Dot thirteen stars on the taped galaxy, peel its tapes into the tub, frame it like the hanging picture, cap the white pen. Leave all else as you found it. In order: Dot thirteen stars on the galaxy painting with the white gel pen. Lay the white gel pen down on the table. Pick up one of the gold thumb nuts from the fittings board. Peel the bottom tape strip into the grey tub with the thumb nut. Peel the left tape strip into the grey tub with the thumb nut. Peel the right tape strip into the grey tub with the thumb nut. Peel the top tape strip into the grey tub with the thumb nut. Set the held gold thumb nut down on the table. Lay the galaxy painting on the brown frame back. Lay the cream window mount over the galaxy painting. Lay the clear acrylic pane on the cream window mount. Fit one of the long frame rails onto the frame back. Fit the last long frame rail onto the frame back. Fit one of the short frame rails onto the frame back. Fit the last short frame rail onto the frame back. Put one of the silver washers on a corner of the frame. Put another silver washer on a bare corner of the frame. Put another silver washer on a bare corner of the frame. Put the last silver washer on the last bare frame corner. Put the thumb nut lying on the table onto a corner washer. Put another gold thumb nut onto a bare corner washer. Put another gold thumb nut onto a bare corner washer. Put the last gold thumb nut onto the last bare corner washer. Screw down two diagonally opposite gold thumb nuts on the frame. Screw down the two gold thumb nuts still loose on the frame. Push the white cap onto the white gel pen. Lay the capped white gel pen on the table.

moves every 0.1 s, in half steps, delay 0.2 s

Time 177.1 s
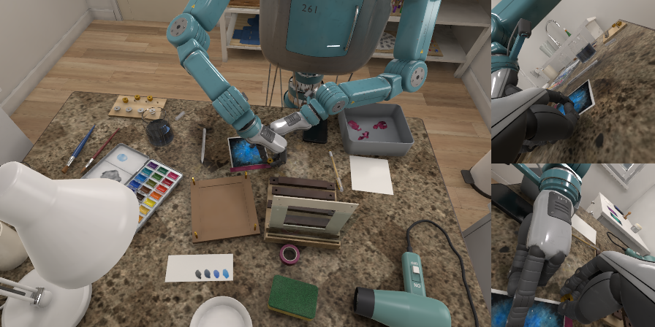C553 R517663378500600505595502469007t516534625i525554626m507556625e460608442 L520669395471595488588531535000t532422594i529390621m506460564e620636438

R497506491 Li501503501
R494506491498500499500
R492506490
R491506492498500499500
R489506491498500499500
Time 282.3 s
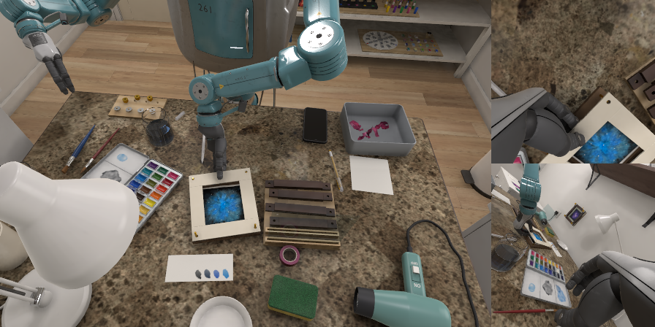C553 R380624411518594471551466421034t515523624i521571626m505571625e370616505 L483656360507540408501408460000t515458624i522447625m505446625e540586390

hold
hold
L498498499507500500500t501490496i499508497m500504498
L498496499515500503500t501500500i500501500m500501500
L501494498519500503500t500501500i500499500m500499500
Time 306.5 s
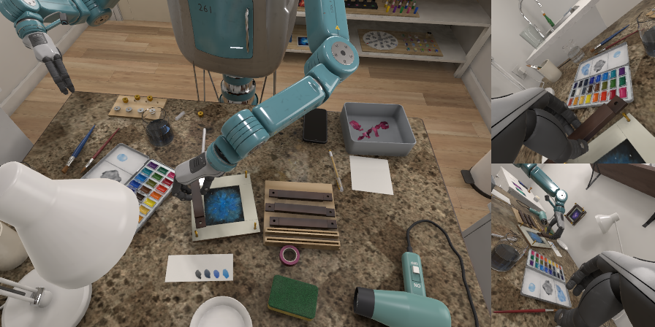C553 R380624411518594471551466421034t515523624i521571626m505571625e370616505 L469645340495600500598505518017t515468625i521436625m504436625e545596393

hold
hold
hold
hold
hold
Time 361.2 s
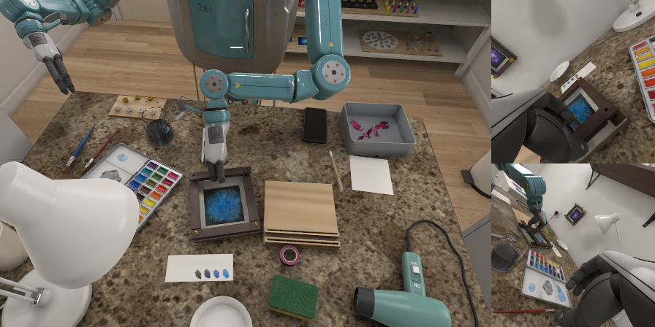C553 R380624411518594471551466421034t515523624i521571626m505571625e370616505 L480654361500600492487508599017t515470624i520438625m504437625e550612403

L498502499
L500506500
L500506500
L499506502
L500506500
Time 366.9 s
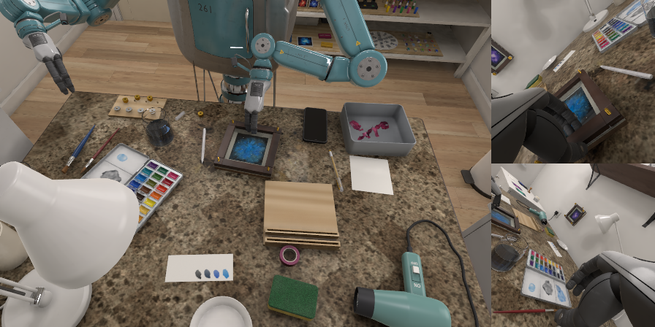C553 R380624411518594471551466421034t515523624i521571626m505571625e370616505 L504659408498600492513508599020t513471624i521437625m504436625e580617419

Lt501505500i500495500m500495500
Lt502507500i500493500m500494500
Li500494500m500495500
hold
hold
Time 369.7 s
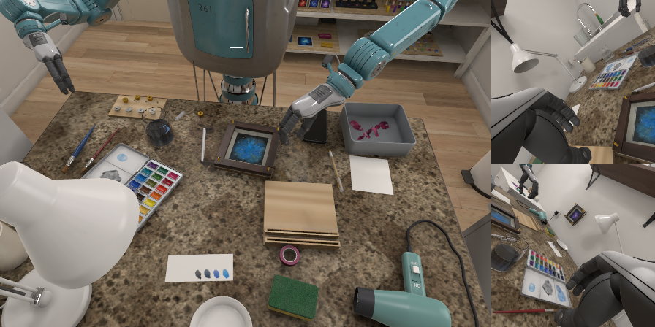C553 R380624411518594471551466421034t515523624i521571626m505571625e370616505 L529627368474595485580530552036t514479624i521428626m504428625e613572433

L520486484495520504500
hold
hold
hold
hold
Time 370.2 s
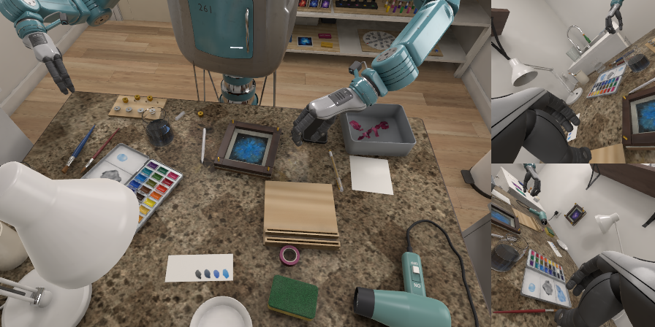C553 R380624411518594471551466421034t515523624i521571626m505571625e370616505 L534623364469594486586534537036t514479624i521428626m504428625e612572433

L500498500
R500492500e492480509 L500490500e501496503
R500482500e486460515 L500482500e500494504
R500480500e486456515 L501484503e500498504
Re488472511 Le500508504
hold
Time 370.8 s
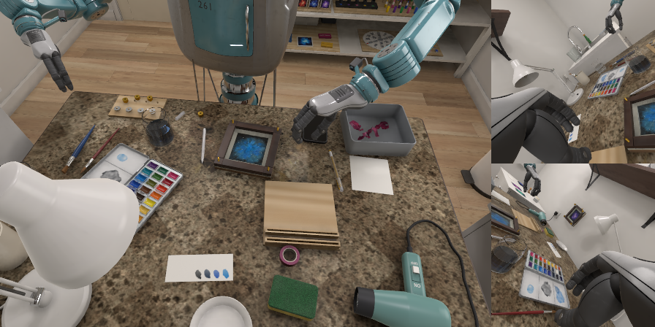C553 R380621411518594471551466421034t515523624i521571626m505571625e369612506 L534620364469594486586534537036t514479624i521428626m504428625e612571433

L499500497
hold
hold
B499501501
B491505510
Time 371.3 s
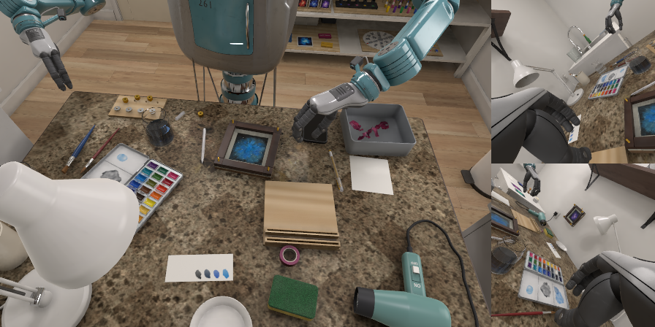C553 R380620411518594471551466421034t515523624i521571626m505571625e367609508 L534620364469594487586534537036t514479624i521428626m504428625e612572434

B478512525
B465518539
B458521547
B459521546
R497502501 B468517537
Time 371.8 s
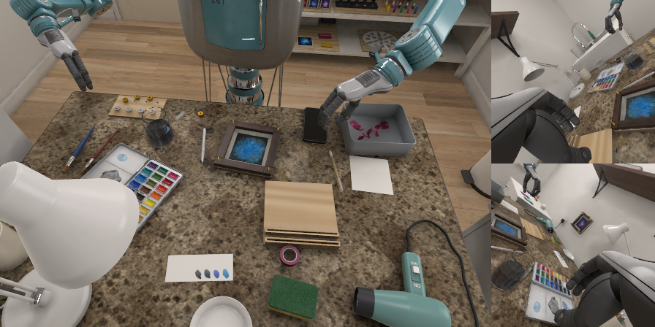C553 R397620410521594473557466426034t515523624i521571626m505571625e374609506 L555620377470594484583534544036t514479624i521428626m504428625e623572449

B482510521
hold
hold
hold
hold
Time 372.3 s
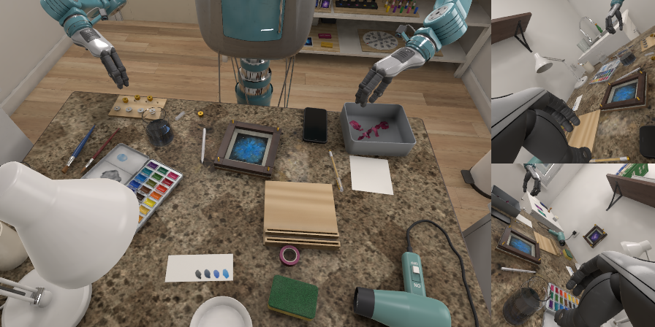C553 R415621411523594475564466431034t515523624i521571626m505571625e385609505 L575620393471594481578534552036t514479624i521428626m504428625e640572476

hold
hold
hold
hold
hold
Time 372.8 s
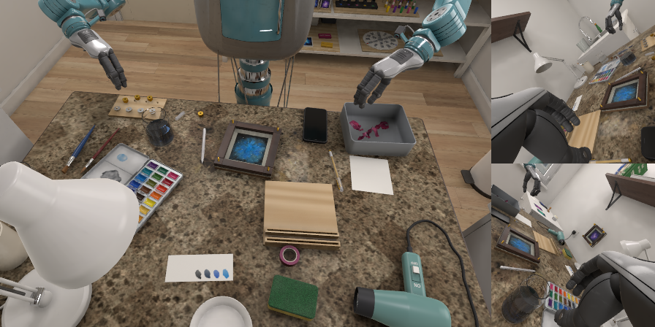C553 R415621411523594475564466431034t515523624i521571626m505571625e385609504 L575620392472594481579534552036t514479624i521428626m504428625e639572475

Rt500496501i500505501m499502500
Rt499486502i501516502m500511502
Rt500474501i502525501m501523502
Rt500471498i502525498m502529500
Rt500479496i502518496m502524498
Ri501509497
Rt500496499
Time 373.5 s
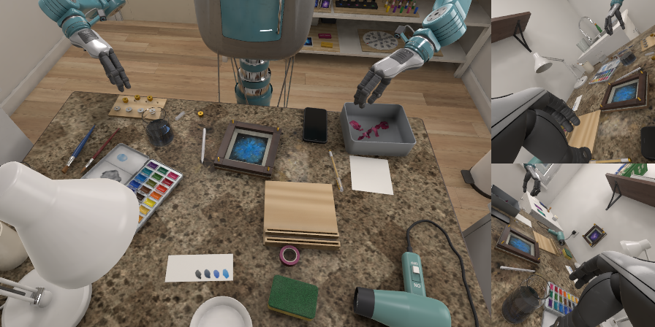C553 R415621411523594475564466431089t515494625i523599626m506598627e385609504 L575620392472594481579534552036t514479624i521428626m504428625e639572475

hold
hold
hold
R506520513507504504500t500508501i500499500m500497500
R513544528513510509500t500513501i500493500m500491500
R519570544521516516500t500515501i500491500m500488500
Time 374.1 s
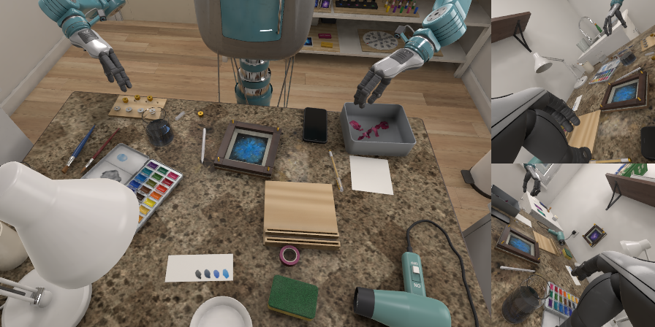C553 R415621411523594475564466431096t515488623i524602625m506606625e385609505 L575620392472594481579534552036t514479624i521428626m504428625e639572475

R525588554526520519500t500512500i500493499m500488500
R529600559527520520500t500512500i500492499m500488500
R526598555527520517500t500513500i500490500m500488500e517518533
R517584540518514512500t500514500i500489500m500488500e521524523
R509564520510508507500t500511500i500489500m500488500
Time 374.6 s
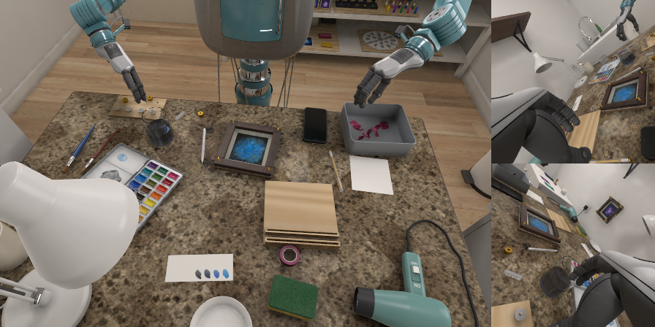C553 R420643425505600493555492417065t515509624i524589626m506589625e387610516 L575620392472594481579534552036t514479624i521428626m504428625e639572475

R505536508505502503500t500509500i500489500m500488500
Rt500507500i500488500m500489500
R500500500t500501499i500498499m500498499
Rt500499500i500498500m500498500
Rt500499500i500499500m500499500
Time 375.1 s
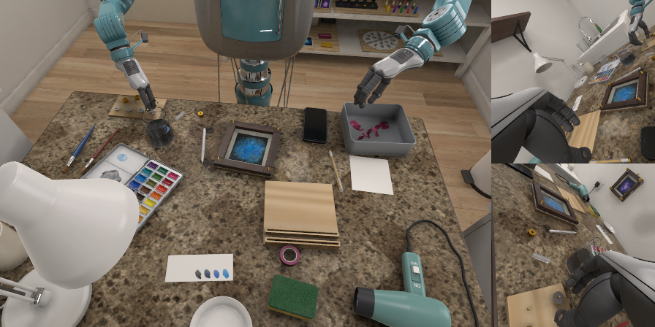C553 R422654429500600500551500414034t515523625i524573626m506572626e389613518 L575620392472594481579534552036t514479624i521428626m504428625e639572475

Rt500504500i500495500m500496500
R498500499t500501500i500498500m500498500
Rt500502500i500499500
Rt500505499i500497499m500497499
Rt500501500i500499500m500499500
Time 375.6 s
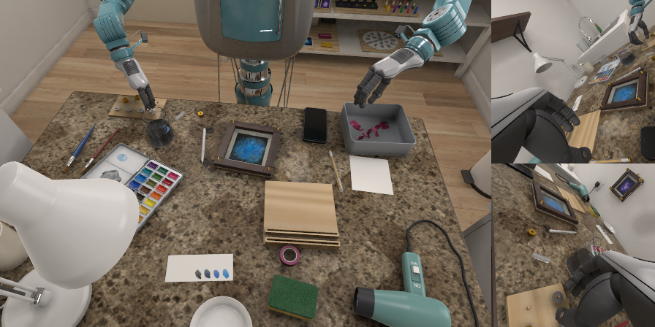C553 R421654429500600500551500414029t515525624i524569625m506568625e389613517 L575620392472594481579534552036t514479624i521428626m504428625e639572475

Rt500504499i500497499m500498499
Rt500498501i500501501m500501501
R504504498
R509510497
R513520494
R513530494
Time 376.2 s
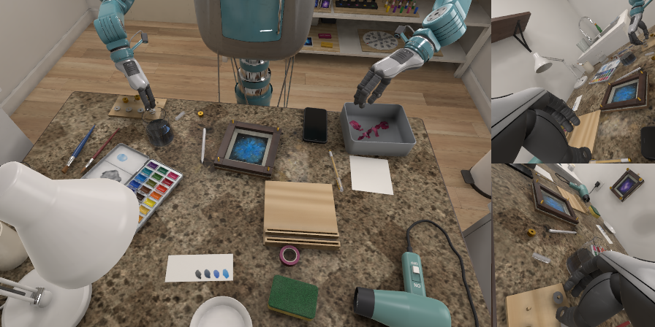C553 R422655429500600500551500414027t515526625i524568626m506568626e389614517 L575620392472594481579534552036t514479624i521428626m504428625e639572475

R510528495
R504520498
R500512500
hold
hold
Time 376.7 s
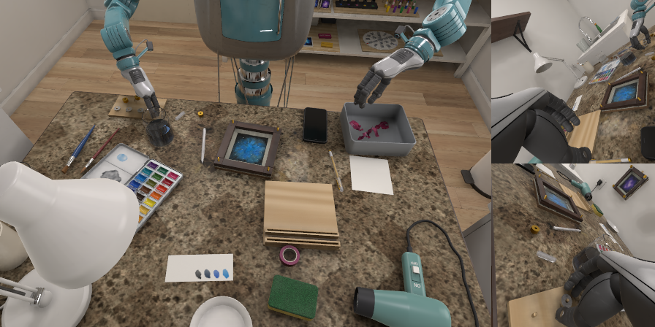C553 R424661428500600500551500414027t515525625i524568626m506568626e392617516 L575620392472594481579534552036t514479624i521428626m504428625e639572475

R500500500
hold
Rt500507500i500493500m500494500
hold
Ri500493499m500494499
Rt500506499i500493499m500494499
Rt500501500i500494500m500497500
Rt500502499i500499500m500499500
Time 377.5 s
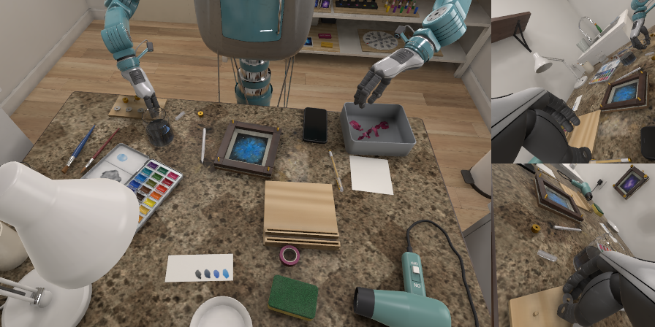C553 R424661428500600500551500414016t515531625i524561626m506562626e392617517 L575620392472594481579534552036t514479624i521428626m504428625e639572475

Rt500506498i499499499m500498499
Rt501509497i499499498m500497498
Ri499498499
Ri500496499m500496498
Rt500507499
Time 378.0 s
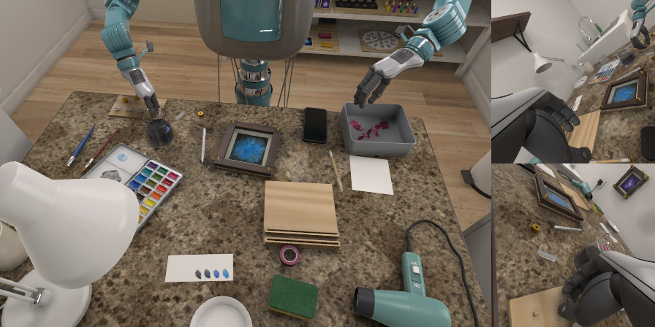C553 R424661428500600500551500414013t515533624i524560625m507561626e392617517 L575620392472594481579534552036t514479624i521428626m504428625e639572475

hold
hold
R500496500
R500492500
R500486500
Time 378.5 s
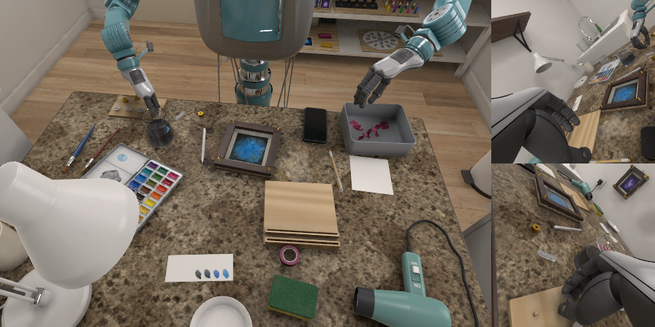C553 R424661428500600500551500414012t515533625i524559625m507561625e392617516 L575620392472594481579534552036t514479624i521428626m504428625e639572475

R500480500
R503462499
R514444497
R548440493
R585446486
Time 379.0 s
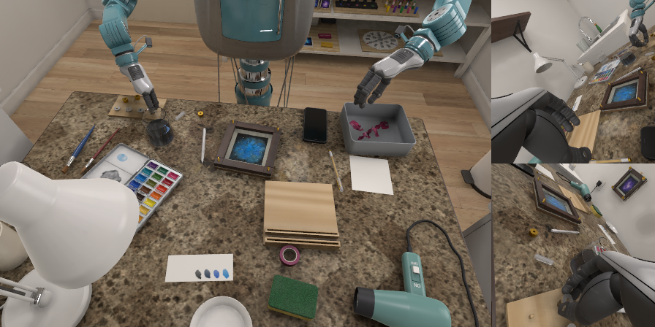C553 R424656428500600500551500414012t515533625i524559625m507561625e390615516 L575620392472594481579534552036t514479624i521428626m504428625e639572475

R610466474500498500500e545546424
R619486463e567556415
R617498447e578550405
R610500433498498499500e581538400
R602500420
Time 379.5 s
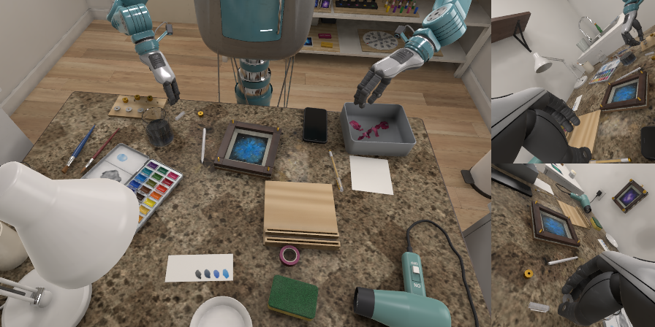C553 R446645423500600500551500414012t515533625i524559625m507561625e398622500 L575620392472594481579534552036t514479624i521428626m504428625e639572475

R596500414
R594498411500498500500
R592500409
R593500408498498499500e568468413
R593500408e549446410
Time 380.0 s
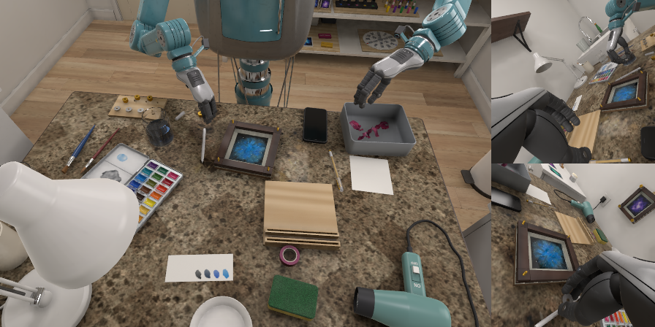C553 R476645400499600500553501415012t515533625i524559625m507561625e425626469 L575620392472594481579534552036t514479624i521428626m504428625e639572475

R590500408t502507498i499497499e559442417
R588502409
R587506413499498497500
R584512418e581426441
R560530441e552434457
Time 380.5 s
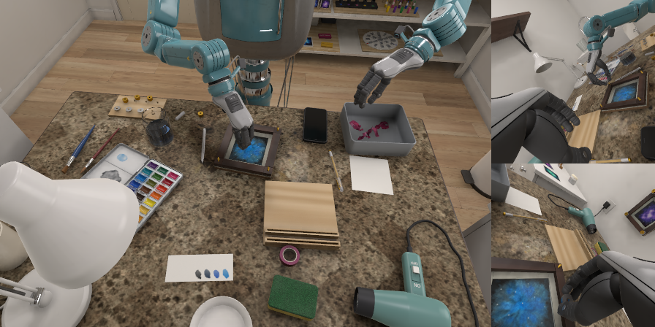C553 R501645377499600500554501416012t516533625i524559625m507561625e445612448 L575620392472594481579534552036t514479624i521428626m504428625e639572475

R526546467e524462477
R505540489e506490494
R498518496e498500499
hold
Rt500507498
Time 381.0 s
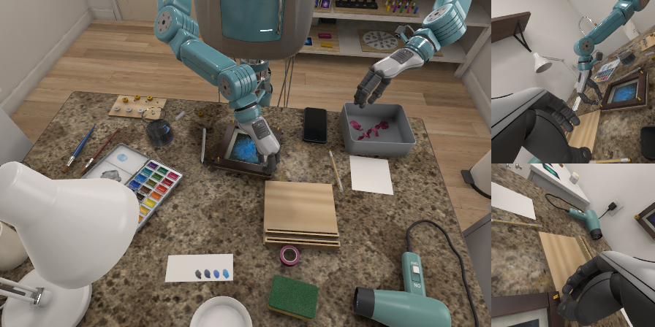C553 R512652366500600500554500416012t516533625i524559625m507561625e453602442 L575620392472594481579534552036t514479624i521428626m504428625e639572475

R500502500
R504502500
R509504501
R512508503500498500500e505494496
R515510503e505492496
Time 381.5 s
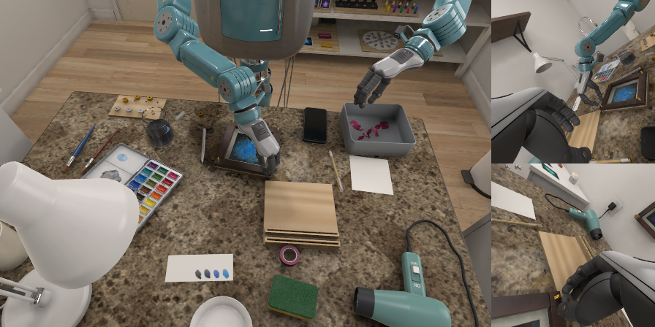C553 R513653366500600500554500416012t516533625i524559625m507561625e454602442 L575620392472594481579534552036t514479624i521428626m504428625e639572475

R511510502e505494496
R506512502e503496499
R502512501e499496497
R500510500e499496497
Re498498499
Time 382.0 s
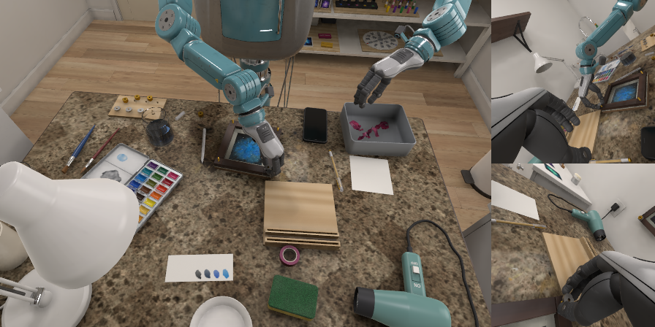C553 R515655367500600500555500416012t516533625i524559625m507561625e454601442 L575620392472594481579534552036t514479624i521428626m504428625e639572475

R500504500t499507498
hold
hold
hold
hold
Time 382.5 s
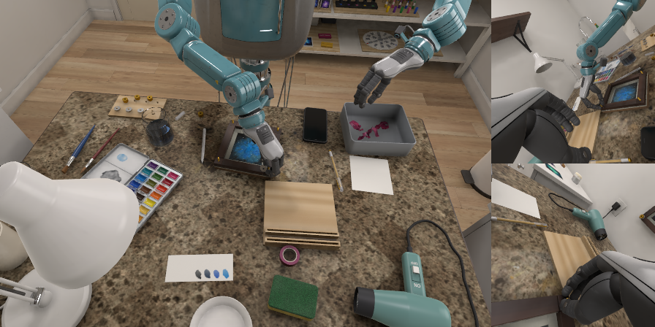C553 R515656367500600500555500416003t516538623i523556624m507558624e454600441 L575620392472594481579534552036t514479624i521428626m504428625e639572475

Rt500499500i500502500m500501500
Rt500494501i500507501m500506501
Rt499489501i501511501m500510501e497494498
Rt499489501i500510501m500509501
Rt500492501
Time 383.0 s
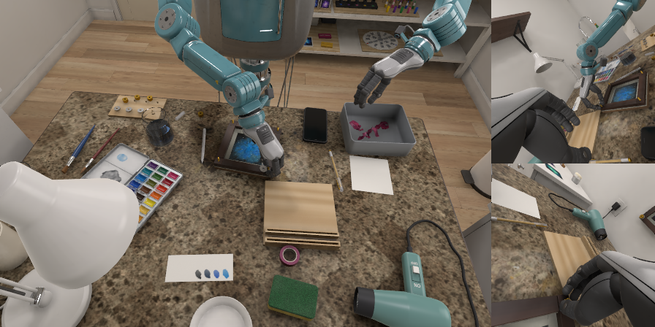C553 R515656367500600500555500416014t515533624i524562625m507563625e454600441 L575620392472594481579534552036t514479624i521428626m504428625e639572475

Ri500502500
Rt500499500
hold
hold
R500498500
